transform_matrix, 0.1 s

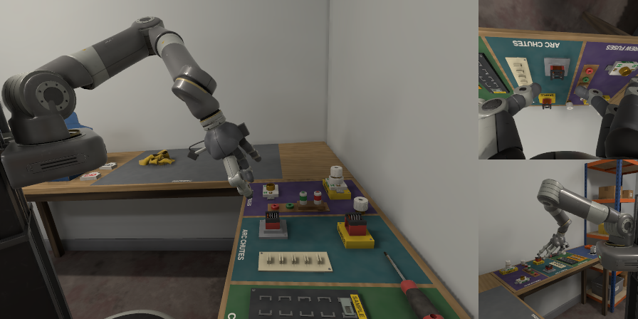R 445 -304 145, 33 -21 -92, 66 75 6, 63, tips 0 -44 170, 30 125 157, 0 42 172, -30 125 157. Base. Camera 71 -812 414, 54 78 -30, 80 -59 -8
matrix: -0.674 0.662 0.328 0.445 0.631 0.746 -0.212 -0.304 -0.385 0.064 -0.921 0.145; gripper: 0.063; thumb: 0.000 -0.044 0.170; index: 0.030 0.125 0.157; middle: 0.000 0.042 0.172; ring: -0.030 0.125 0.157
base: 0.000 0.000 0.000

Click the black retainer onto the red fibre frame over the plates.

matrix: -0.665 0.661 0.348 0.441 0.624 0.748 -0.227 -0.301 -0.410 0.066 -0.910 0.148; gripper: 0.064; middle: 0.000 0.043 0.173; ring: -0.030 0.125 0.156
